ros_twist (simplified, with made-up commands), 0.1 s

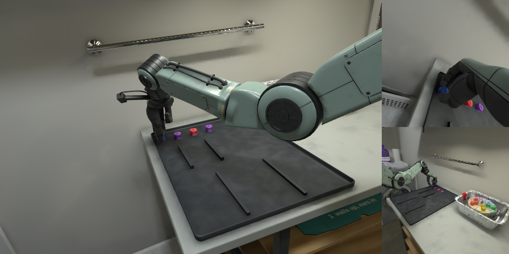R 605 567 38, 0 1 -100, 99 17 0, 19, tips 19 37 148, 30 74 150, 8 75 149, -13 48 73. Camera -122 405 386, 91 7 -41, 3 -99 -10

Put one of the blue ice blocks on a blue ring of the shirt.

twist: {linear: {x: 0.036, y: -0.069, z: 0.128}, angular: {x: 0.00, y: 0.00, z: 0.00}}
gripper: {position: 0.003}
thumb: {thumb_x: 0.008, thumb_y: 0.010, thumb_z: -0.002}
index: {index_x: 0.000, index_y: 0.000, index_z: 0.000}
middle: {middle_x: 0.000, middle_y: 0.000, middle_z: 0.000}
ring: {ring_x: 0.000, ring_y: 0.005, ring_z: -0.010}
